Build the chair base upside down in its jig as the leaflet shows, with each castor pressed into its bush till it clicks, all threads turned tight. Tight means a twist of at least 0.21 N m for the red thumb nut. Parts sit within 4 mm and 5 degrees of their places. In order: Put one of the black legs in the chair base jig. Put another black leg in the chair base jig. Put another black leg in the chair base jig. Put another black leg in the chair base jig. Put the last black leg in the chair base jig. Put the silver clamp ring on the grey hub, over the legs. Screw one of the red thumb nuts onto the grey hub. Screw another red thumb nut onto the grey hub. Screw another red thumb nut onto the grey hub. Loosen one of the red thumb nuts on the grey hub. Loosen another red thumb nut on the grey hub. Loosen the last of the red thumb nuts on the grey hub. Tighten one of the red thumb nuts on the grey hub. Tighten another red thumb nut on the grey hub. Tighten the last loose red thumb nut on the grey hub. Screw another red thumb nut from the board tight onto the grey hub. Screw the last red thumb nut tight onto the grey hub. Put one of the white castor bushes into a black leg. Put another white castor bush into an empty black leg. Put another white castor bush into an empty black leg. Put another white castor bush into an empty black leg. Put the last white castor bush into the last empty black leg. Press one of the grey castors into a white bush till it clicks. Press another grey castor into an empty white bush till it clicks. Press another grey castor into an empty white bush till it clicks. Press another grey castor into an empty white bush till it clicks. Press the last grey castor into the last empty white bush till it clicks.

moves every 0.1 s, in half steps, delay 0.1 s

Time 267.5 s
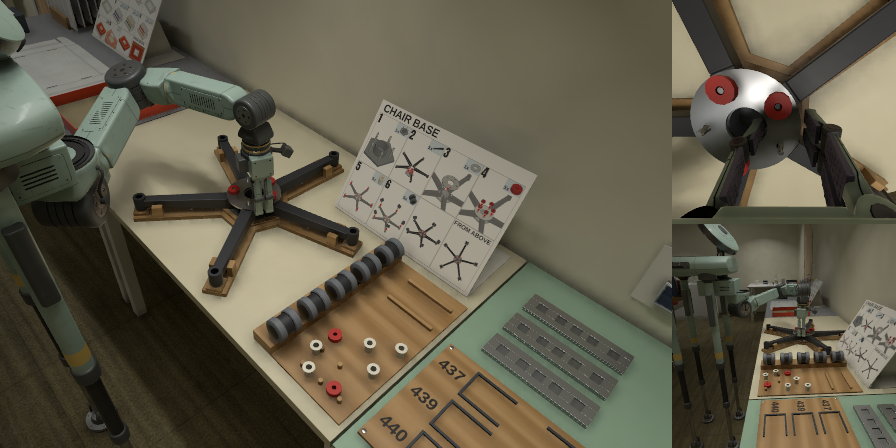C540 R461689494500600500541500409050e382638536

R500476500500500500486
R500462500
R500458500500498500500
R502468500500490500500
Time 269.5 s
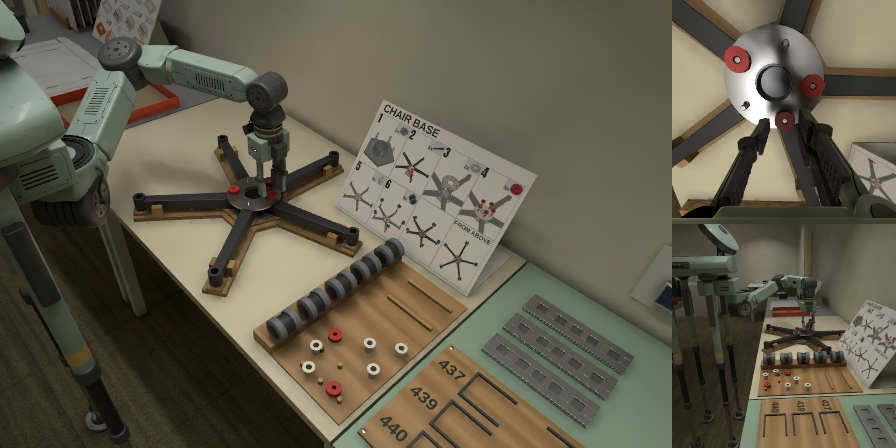C540 R467681498500600500571500571036e383623531

R500524500
R500514500
hold
hold
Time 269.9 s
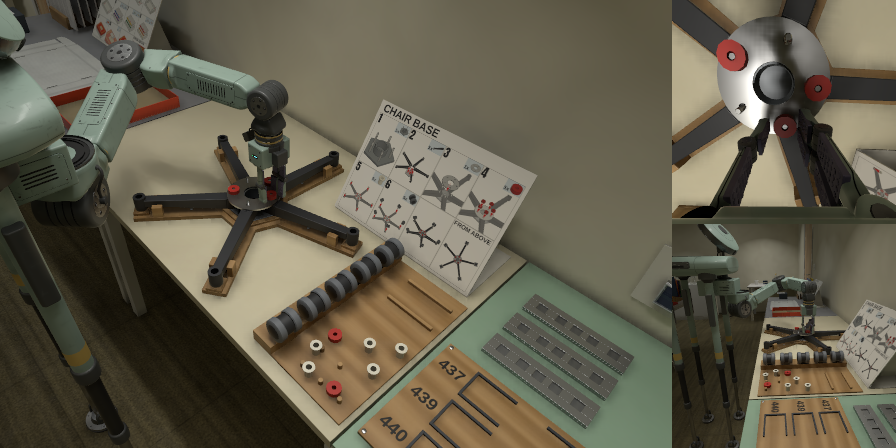C540 R467685498499600500570501571036e384625532

hold
R500500500500502500483
R500500500500510500500
R500500500500548500500
R500500500500588500500
R500500498500612500500
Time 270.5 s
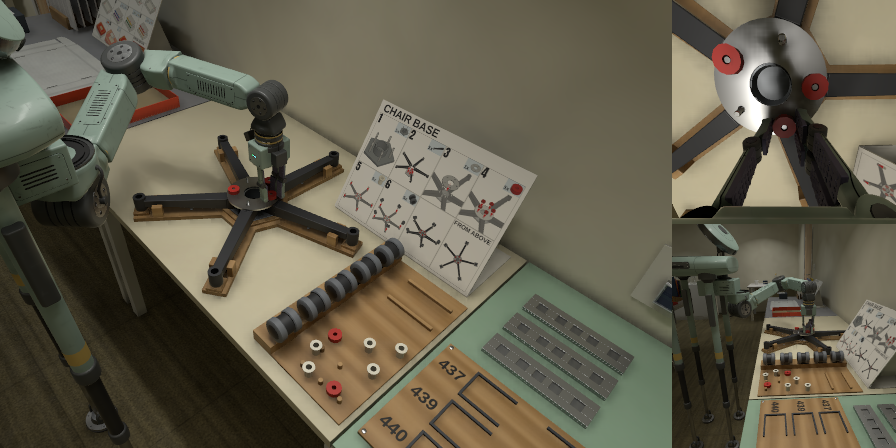C540 R467685498500600500578500562027e384626532

R500500498500616500500
R500500498500618500500e507544511
R500500498500618500490
R500500498500618500500
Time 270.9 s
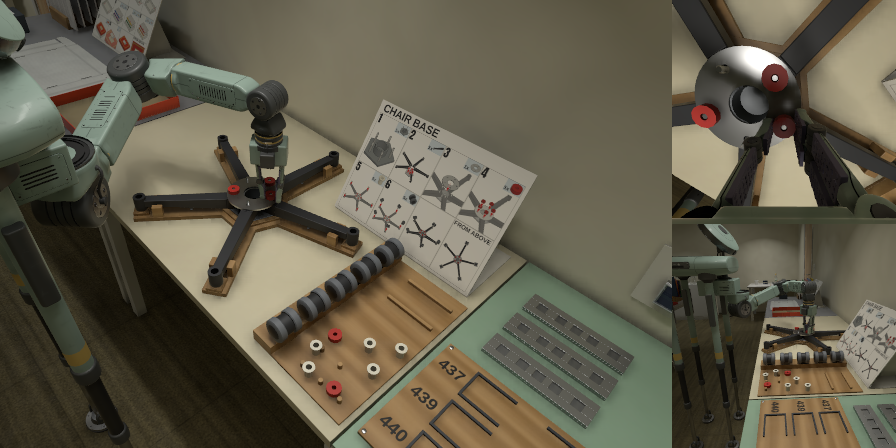C540 R467686498500600500599500487026e385634535

R500500498500618500500
R500500498498618500500e500500500
R500500498498618500500
R500500498500616500500e500506502
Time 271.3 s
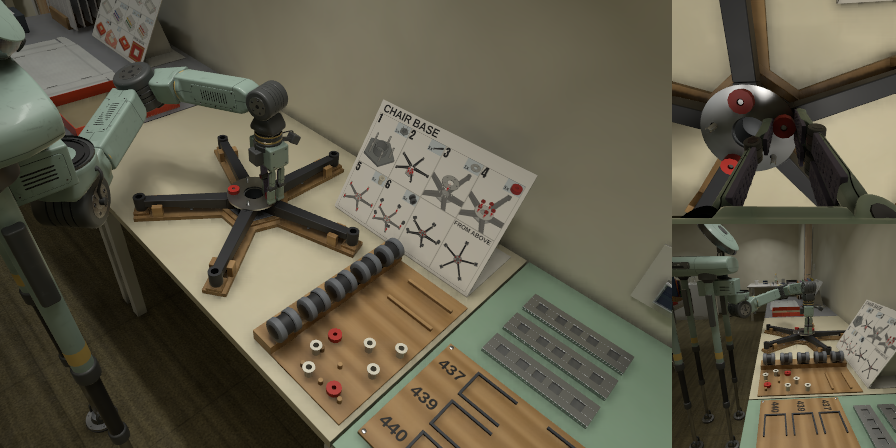C540 R467686498500600500557500418026e386638535

R500500498500616500500e500500500
R500500498500616500500
R500500498500616500500e502504500
R500500498500616500500e500492498
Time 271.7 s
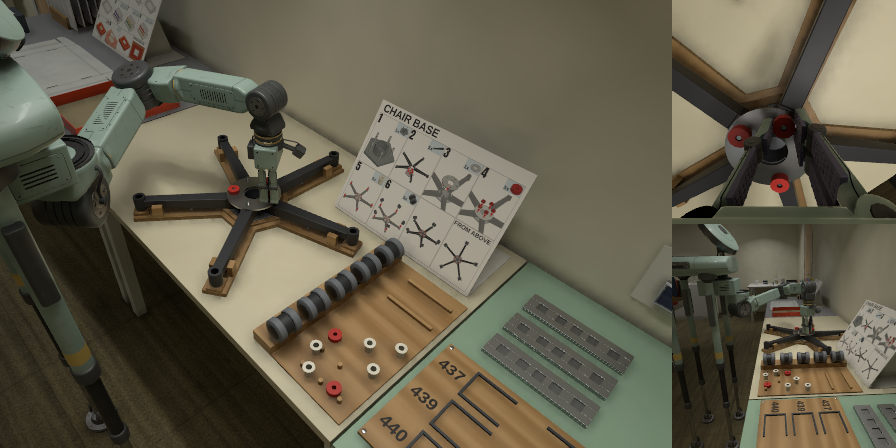C540 R467686498500600500479500402026e386639536

R500500498500618500500
R500500498500616502500e506502499
R500498498500616502500e502490498
R500498498500618500500
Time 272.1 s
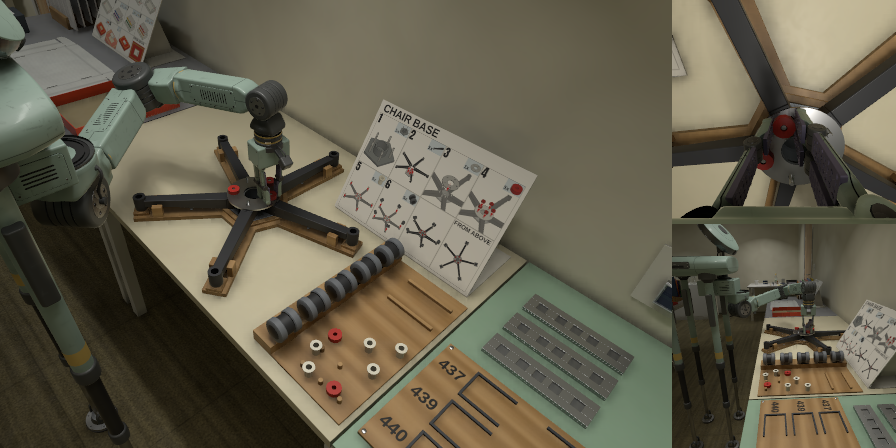C540 R467686498500600500414500449026e386639536

R500498498500618500500e500508502
R500498498500616500500e500492498
R500498498500614500500
R500498498500614500500e500506502
